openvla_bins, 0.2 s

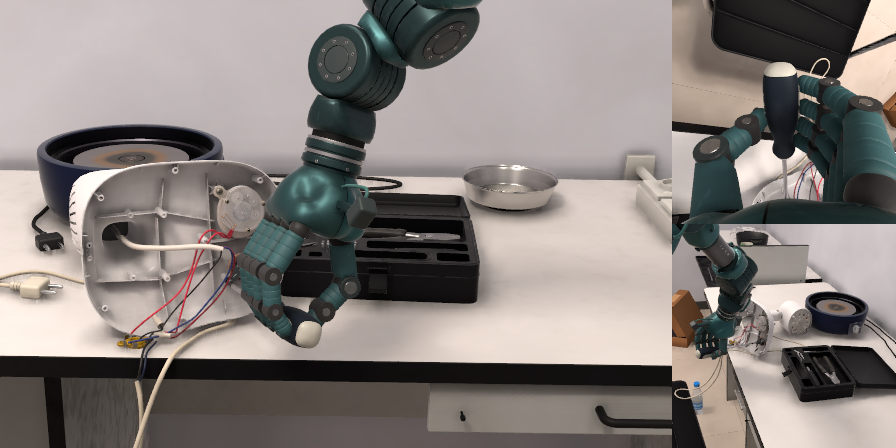R -44 88 1031, -26 96 5, -88 -22 -43, 24, tips 0 -24 145, 35 19 146, 12 19 146, -12 18 146, -35 16 146. Camera 510, 2 -94 -33

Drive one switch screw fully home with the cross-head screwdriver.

128 128 127 139 132 104 19 128 128 128 128 128 128 128 128 128 128 128 128 128 128 128
